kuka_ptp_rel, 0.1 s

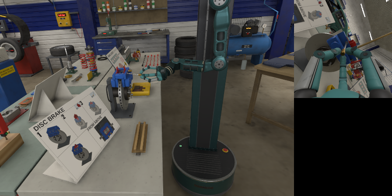R joints 96 -11 105 66 -62 -13, 183 -432 274, 31 -95 3, -80 -25 55, 15, tips 0 -15 152, 14 8 153, -13 8 153. Torso joints 792. Base. Camera 1235 -139 656, -86 -22 -45, -22 97 -6

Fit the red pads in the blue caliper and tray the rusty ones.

PTP_REL {A1 -0.01, A2 0.38, A3 -0.32, A4 -0.04, A5 -0.03, A6 0.11}
GRIP(0.0)
SET_thumb({thumb_x 0.0, thumb_y 1.3, thumb_z 0.0})
SET_index({index_x -1.3, index_y -0.8, index_z 0.1})
SET_middle({middle_x 1.2, middle_y -0.7, middle_z 0.1})
